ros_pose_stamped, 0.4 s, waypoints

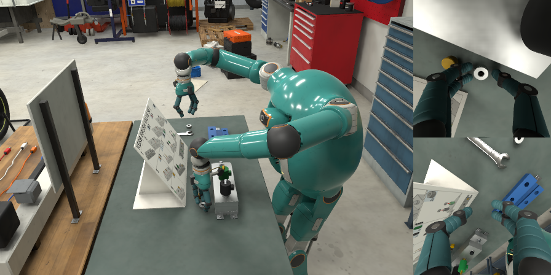R 419 -297 178, 0 1 -100, -93 -37 0, 34, tips 0 -26 145, 12 25 147, -12 25 147. L 491 144 19, 0 -1 -100, -7 100 -1, 34, tips 0 26 146, 12 -25 147, -12 -25 147. Base. Camera 755 1065 830, -26 -83 -49, -95 32 -4
right_pose: {position: {x: 0.4192, y: -0.2967, z: 0.1776}, orientation: {x: -0.829, y: 0.560, z: 0.003, w: 0.003}}
right_gripper: {position: 0.0338}
right_thumb: {thumb_x: 0.0000, thumb_y: -0.0263, thumb_z: 0.1452}
right_index: {index_x: 0.0115, index_y: 0.0246, index_z: 0.1469}
right_middle: {middle_x: -0.0115, middle_y: 0.0246, middle_z: 0.1467}
left_pose: {position: {x: 0.4905, y: 0.1441, z: 0.0190}, orientation: {x: -0.033, y: 0.999, z: -0.003, w: 0.000}}
left_gripper: {position: 0.0338}
left_thumb: {thumb_x: 0.0000, thumb_y: 0.0260, thumb_z: 0.1457}
left_index: {index_x: 0.0115, index_y: -0.0249, index_z: 0.1468}
left_middle: {middle_x: -0.0115, middle_y: -0.0249, middle_z: 0.1472}
base: {forward: 0.0000, left: 0.0000, turn_left: 0.000}

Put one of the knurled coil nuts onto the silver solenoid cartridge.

right_pose: {position: {x: 0.4192, y: -0.2968, z: 0.1775}, orientation: {x: -0.829, y: 0.560, z: 0.003, w: 0.003}}
right_gripper: {position: 0.0335}
right_thumb: {thumb_x: 0.0000, thumb_y: -0.0264, thumb_z: 0.1456}
right_index: {index_x: 0.0115, index_y: 0.0247, index_z: 0.1468}
right_middle: {middle_x: -0.0115, middle_y: 0.0239, middle_z: 0.1468}
left_pose: {position: {x: 0.4906, y: 0.1442, z: 0.0190}, orientation: {x: -0.033, y: 0.999, z: -0.003, w: 0.000}}
left_gripper: {position: 0.0167}
left_thumb: {thumb_x: 0.0000, thumb_y: 0.0176, thumb_z: 0.1457}
left_index: {index_x: 0.0115, index_y: -0.0157, index_z: 0.1469}
left_middle: {middle_x: -0.0115, middle_y: -0.0141, middle_z: 0.1473}
